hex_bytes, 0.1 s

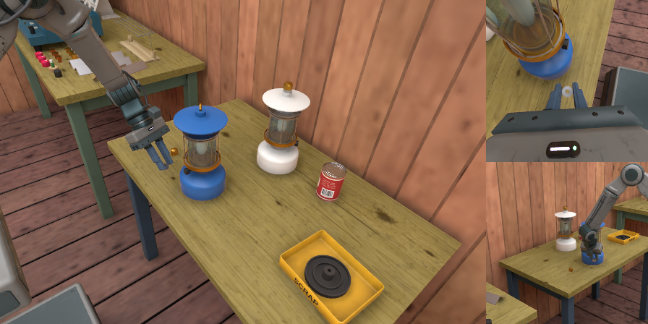R -192 592 707, 46 84 -29, -53 0 -85, 21. Base. Camera 661, 3 63 78, 100 -5 0

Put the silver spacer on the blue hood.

8A480070E800800800DA5800800800
